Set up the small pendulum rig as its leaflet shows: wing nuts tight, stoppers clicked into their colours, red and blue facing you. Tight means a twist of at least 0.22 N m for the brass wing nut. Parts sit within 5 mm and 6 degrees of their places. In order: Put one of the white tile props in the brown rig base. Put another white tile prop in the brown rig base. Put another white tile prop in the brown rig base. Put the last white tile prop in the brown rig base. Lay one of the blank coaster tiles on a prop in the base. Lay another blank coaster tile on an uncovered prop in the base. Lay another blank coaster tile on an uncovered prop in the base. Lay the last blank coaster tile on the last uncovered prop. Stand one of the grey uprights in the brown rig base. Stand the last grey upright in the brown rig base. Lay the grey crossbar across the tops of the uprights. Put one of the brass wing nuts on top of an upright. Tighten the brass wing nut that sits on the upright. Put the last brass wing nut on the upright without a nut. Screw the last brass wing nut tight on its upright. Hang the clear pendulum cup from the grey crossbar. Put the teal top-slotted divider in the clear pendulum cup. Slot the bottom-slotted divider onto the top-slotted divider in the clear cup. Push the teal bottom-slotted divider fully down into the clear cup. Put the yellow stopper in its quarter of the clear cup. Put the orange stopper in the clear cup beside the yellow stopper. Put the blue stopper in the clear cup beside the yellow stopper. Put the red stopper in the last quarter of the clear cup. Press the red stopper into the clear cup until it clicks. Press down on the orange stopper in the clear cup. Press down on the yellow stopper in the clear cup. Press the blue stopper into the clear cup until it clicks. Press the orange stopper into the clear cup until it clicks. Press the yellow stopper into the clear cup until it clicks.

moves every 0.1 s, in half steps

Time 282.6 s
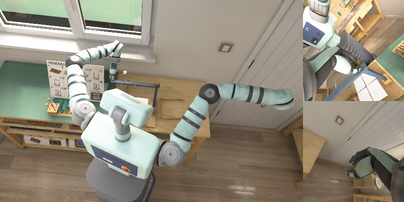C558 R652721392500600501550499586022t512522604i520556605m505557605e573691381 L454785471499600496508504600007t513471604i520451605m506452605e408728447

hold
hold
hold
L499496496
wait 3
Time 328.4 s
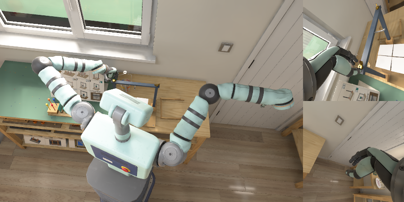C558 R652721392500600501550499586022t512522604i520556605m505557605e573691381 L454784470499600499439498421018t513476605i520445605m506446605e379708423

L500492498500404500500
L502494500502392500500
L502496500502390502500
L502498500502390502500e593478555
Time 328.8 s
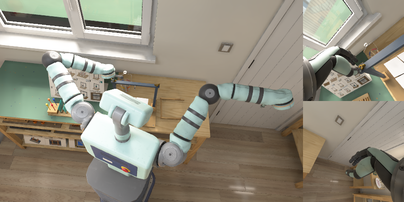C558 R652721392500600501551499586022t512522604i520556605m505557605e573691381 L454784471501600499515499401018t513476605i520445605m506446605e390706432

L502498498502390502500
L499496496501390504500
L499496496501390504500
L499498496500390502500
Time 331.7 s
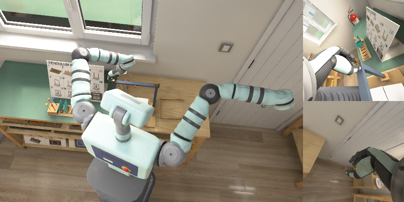C558 R653721392500600501550499586022t512522604i520556605m505557605e573691381 L454789470500600500599500515008t517470604i519448606m505452604e419712446

L496498499500588500500t494493498
L498498500500574500500t494491497
L498498500500540498500t496488496i500508498m500503499
Lt495486495i500509497m500504498
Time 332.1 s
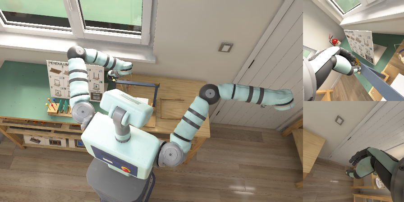C558 R652721392500600501550499586022t512522604i520556605m505557605e573691381 L454789470500600500594500465009t516471604i519447605m505452604e416708444

Lm500504498
L500498500t493487495m500502499
Lt493488496i500508498m500500501
L498498500500512500500t493489496m500499501
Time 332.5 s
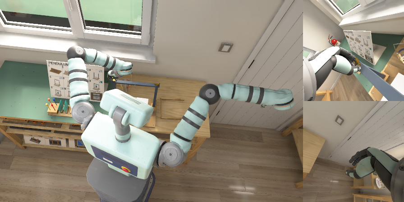C558 R652721392500600501550499586022t512522604i520556605m505557605e573691381 L454789470500600499594500465007t516470604i520446605m505455603e416708444

L498498500500540500500t492490496i500508498
L498498500502564500500t493492497i500507498m500499500
L498498500502572498500t493493497m500498500
L500498500500562498500t497492498m500499501
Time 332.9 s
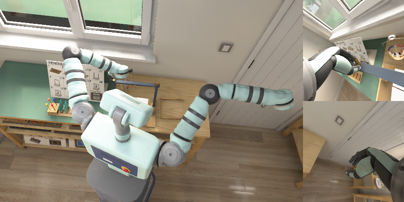C558 R652721392500600501550499586022t512522604i520556605m505557605e573691381 L454789470500600500572500431008t518471604i519446606m505454603e410705442

L502498500500534500500t495491497i500508498
L504498499500512500500t494487496i500510498m500502500
Lt492488496m500502499
Lt491490497i501509498
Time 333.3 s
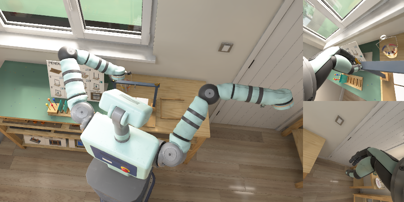C558 R652721392500600501550499586022t512522604i520556605m505557605e573691381 L454789470500600500561500421007t521470604i518445606m505455603e407705441

Lt493493498i501509498m500499500
L502498500500490500500t494494498i500508498m500498501
L502498502500462500500t493498499i501505498m500495501
L504498501500438500500t492504500i501500499m500492502
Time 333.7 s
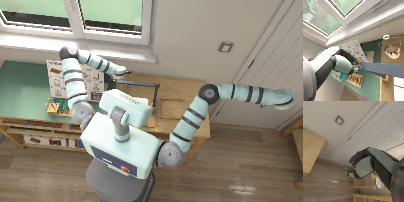C558 R652721392500600501551499586022t512522604i520556605m505557605e573691381 L454789470500600500571500430009t519471604i518447606m505453604e410705442

L504498499500428500500t493506500i501497499m500491501
L502498498500426500500t495506500i502496500
L497498496500426500500
L497496496500438500500
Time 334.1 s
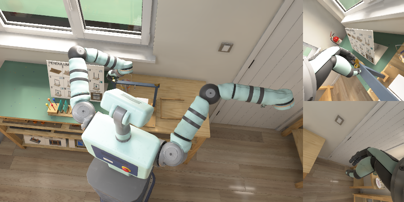C558 R653721392500600501551500586022t512522604i520556605m505557605e573691381 L454789471500600500597500478021t512478604i520443605m505444605e417708445

L497498496500466500500t500501500
Li499500500
hold
hold
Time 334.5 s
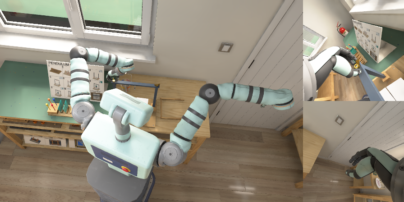C558 R652721392500600501550499586022t512522604i520556605m505557605e573691381 L454789470500600499600500493022t512478604i520443605m505444605e418709446

Li500501500
hold
L498488498
L498462498e493484493
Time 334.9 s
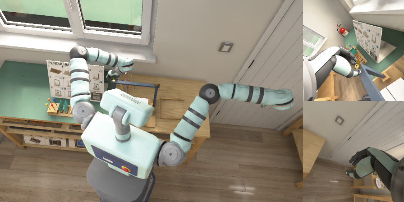C558 R652721392500600501550500586022t512522604i520556605m505557605e573691381 L454787471500600499600500492022t512478604i520444605m505444605e418709445

L498450498e493480491
L497470496
hold
hold
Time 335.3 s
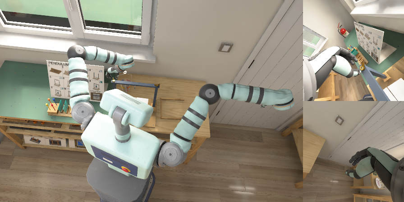C558 R652721392500600501550499586022t512522604i520556605m505557605e573691381 L454782470500600500600500492022t512478604i520444605m505444605e417706444

hold
hold
hold
Lt500502501i500496501m500501499
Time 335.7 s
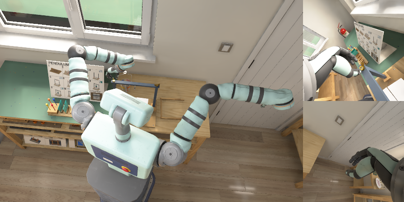C558 R652721392500600501550500586022t512522604i520556605m505557605e573691381 L454782471500600499600500492022t512478604i520444605m505444605e417706444

Lt500511502i499487502m499511491
Lt500522501i497476501m499518477
Lt500527498i496474498m500517468
Lt501522497i495481496m501506471
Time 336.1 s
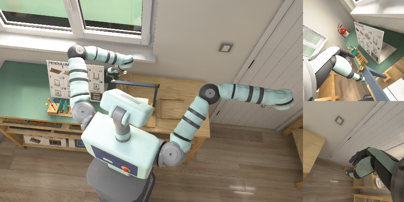C558 R652721392500600501550499586022t512522604i520556605m505557605e573691381 L454782470500600499600500492050t512502605i517417606m504463576e417706444

Li496491497m501502484
Lm501502493
Lm500501496
R498500498 L498496498500498500500t500499500i499505501
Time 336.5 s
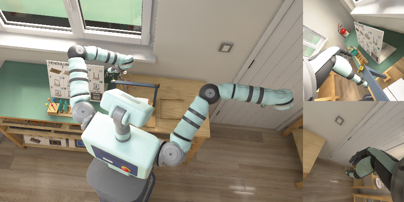C558 R652721392500600501550499586022t512522604i520556605m505557605e573691381 L454782470500600499600500493060t513511603i513412604m505464564e417706444

R492528503506492499500 L498492498500486500500t499493501i499512501
R483562509514482498500 L496488499500472500500t500488501i500516501
R472582502520476497500 L496486499500466502500t500485500i500513500
R460588492522476497500 L497488496500464502500t500488500i500506500
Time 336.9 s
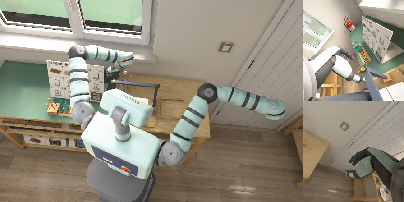C558 R648736394501599512538488592022t512522604i520556605m505557605e572694384 L454780470499600499599501513038t513496604i513429605m505464563e418706444

R453586483524478497500 L499488496500464500500t500497500i500504500
R450580475526478496500 L499488494500464500500t500486500i501516499m500500498
R449572471528476496500 L499488494500464500500t500497500i500503500m500500499
R449566469528476496500 L501490496500464502500t500498500i500497500
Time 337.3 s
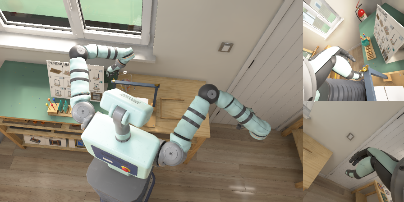C558 R637753389502595532521468592022t512522604i520556605m505557605e574695384 L454778470499600499591501540025t513488604i513437605m505464562e418707445

R451560467528476496500 L506492497500464502500m500500501
R451556467528476496500 L508494497500464500500
R450552465526476496500 L506494497500464500500
R448550463528478496500 L506494499500464502500
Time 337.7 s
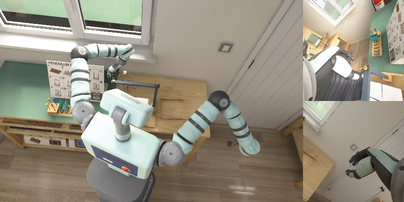C558 R626766383498586551504449586022t512522604i520556605m505557605e584695376 L456777470499600499577502564029t513490605i513432605m505464562e419710446

R444548464528478496500 L506494501500464500500
R444542464527476494500 L506494501500462500500
R462526475518484495500 L507496503500464500500
L509498505500464500500
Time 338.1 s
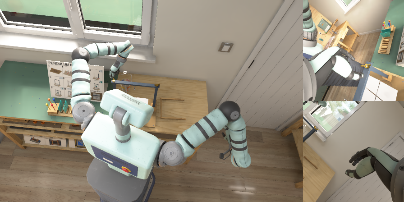C558 R617774378494576564492436576022t512522604i520556605m505557605e595699366 L458776470499600498556502583029t513490605i513431605m505464562e419713447

R495498497500496502500 L507500509500464500500
L508502511500464500500
R498496498500500500500 L508502511500464502500
L508502511500464502500
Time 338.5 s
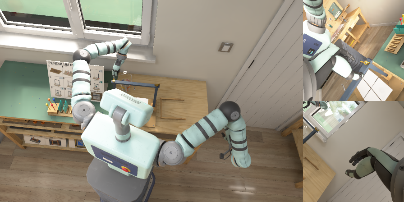C558 R617774378493576564492436576022t512522604i520556605m505557605e595700365 L460777473498600498530503595029t513490605i513431605m505464562e420717448

L510500513502464500500
L510502515502464500500
L509504517500464500500
L507504519500464500500
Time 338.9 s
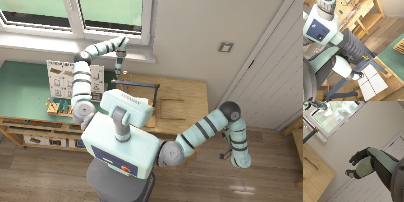C558 R617774378493576564492436576022t512522604i520556605m505557605e595700365 L463778477498600497503503600029t513490605i513431605m505464562e420721449

L507506521502464500500
L507506523502464500500
L508506525502464500500
L508508527502464500500
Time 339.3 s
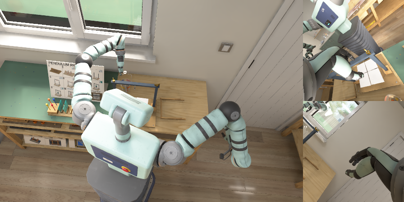C558 R617774378493577564492436576022t512522604i520556605m505557605e595700365 L465780483498600498475502597029t513490605i513431605m505464562e421726450

L506508527502464500500
L506508527500464500500
L506510529500464502500
L507512531502464502500
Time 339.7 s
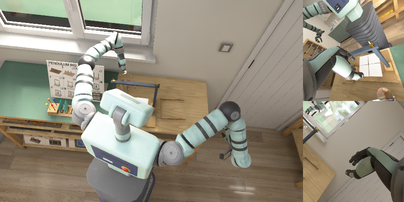C558 R617774378493576564492436576022t512522604i520556605m505557605e595700365 L466783490498600497449502586029t513490605i513431605m505464562e423730450

L507512531502464500500
L505512532502464500500
L502516530504464499500
L502516530504462499500
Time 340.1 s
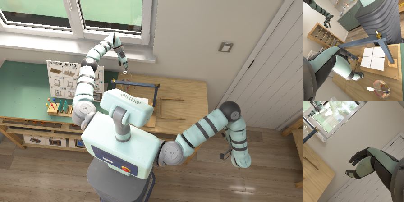C558 R617774378493577564492436576022t512522604i520556605m505557605e595700365 L468787498498600498427500569029t513490605i513431605m505464562e426735451

L502516530502462500500
L502516530502464500500
L502520530502464500500
L502520528502464500500
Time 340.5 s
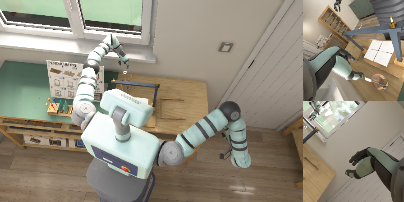C558 R617774378493576564492436576022t512522604i520556605m505557605e595700365 L469792505499600497411500545029t513490605i513431605m505464562e428739451

L502520524502464500500
L499522522502464500500
L499524520502464500500
L498524516502464500500
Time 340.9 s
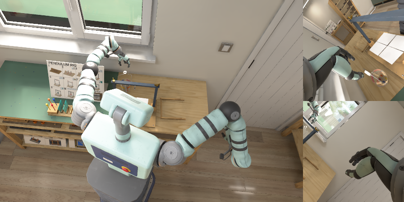C558 R617774378493576564492436576022t512522604i520556605m505557605e595700365 L469797510499600498402500519029t513490605i513431605m505464562e426743450

L498526512504464499500
L497528508504464499500
L499528504502464500500
L500528498502464500500
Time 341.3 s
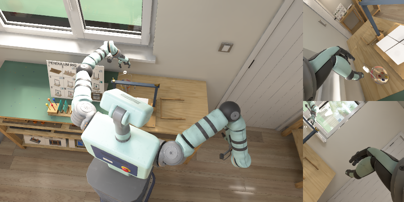C558 R617774378493576564492436576022t512522604i520556605m505557605e595700365 L469804513499600499400499491029t513490605i513431605m505464562e418746449

L499518496502476498500
hold
L500500498500498500500
L500498498
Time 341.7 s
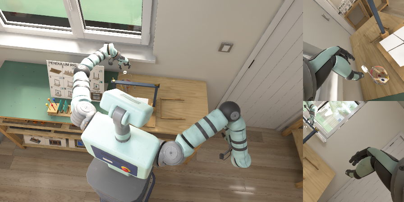C558 R617774378493576564492436576022t512522604i520556605m505557605e595700365 L469806513500600499401500484029t513490605i513431605m505464562e414747448

hold
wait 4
R498496498
hold
hold
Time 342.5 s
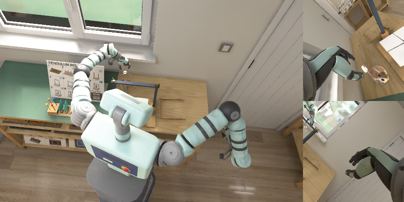C558 R617774378493576564492436576022t512522604i520556605m505557605e595699365 L469806513500600499401500484029t513490605i513431605m505464562e414747448

L499514496
L499530494502502500500
L499532494
L497528496
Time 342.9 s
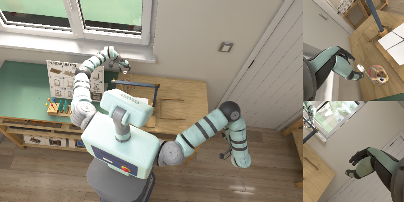C558 R617774378493577564492436576022t512522604i520556605m505557605e595699365 L469812512500600500401500485029t513490605i513431605m505464562e415750448

L497528496
L500524498
L500514498
hold
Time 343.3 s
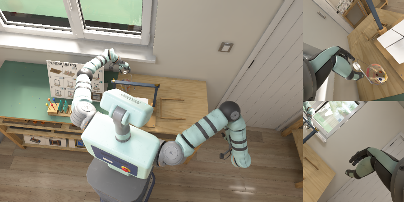C558 R617774378493577564492436576022t512522604i520556605m505557605e595699365 L469817512500600500401500485029t513490605i513431605m505464562e417754447

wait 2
Lt500496500i500503500
Lt500494500i500505500
hold
Lt500495500i500505500
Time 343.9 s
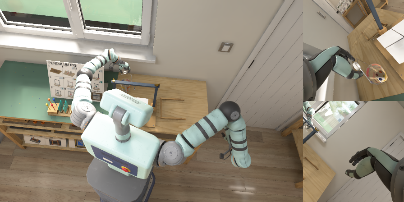C558 R617774378493576564492436576022t512522604i520556605m505557605e595699365 L469817512500600500401500485023t513485605i513436605m505464562e417754447

Lt500496500i500504500
Lt500496500i500504500
Lt500496500i500504500
Lt500496500i500504500
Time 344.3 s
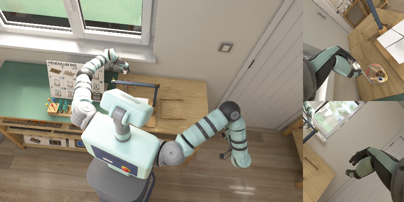C558 R617774378493576564492436576022t512522604i520556605m505557605e595699365 L469817512500600500401500485016t513481605i513440605m505464562e417754447

Lt500495500i500504500
Lt500495500i500504500
Lt500498499i500502499
Lt500495498i500506498m500500499
Lt501491497i501509497m500500497
Lt501489497i501510498
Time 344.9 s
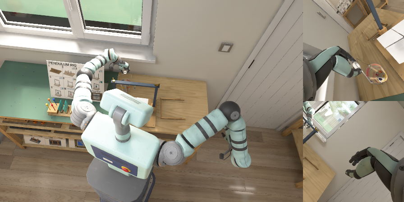C558 R617774378493577564492436576022t512522604i520556605m505557605e595699365 L469817512500600500401500485011t513477604i513443605m505463561e417754447

Lm500500497
Lm500500497
hold
Lm500500497
R498498498
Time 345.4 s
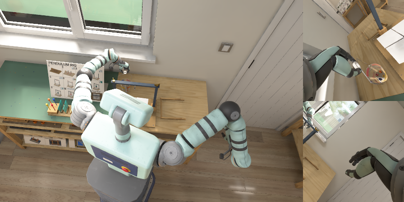C558 R617774378493576564492436576022t512522604i520556605m505557605e595699365 L469817512500600500401500485011t513477604i513443605m505463557e417754447

L497494496
L497474496m500500498
L497452496
L495442497500504500500
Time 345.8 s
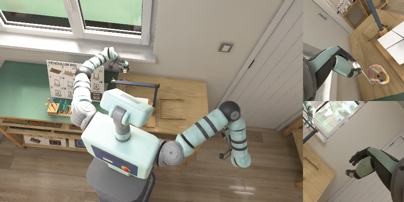C558 R617774378493577564492436576022t512522604i520556605m505557605e595700365 L469812512500600500401500485011t513477604i513443605m505463554e414751448

L489436496500508500500t500491498m500499499
L479434493500516500500
L471434492500522500500
L466436491500526500500
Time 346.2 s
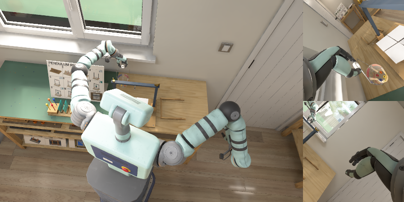C558 R617774378493576564492436576022t512522604i520556605m505557605e595700365 L465799511500600501400500496011t513477604i513444605m505462553e411743448

L462436487498528500500
L461436483498528500500
L461438479500530500500
L458442476500532500500
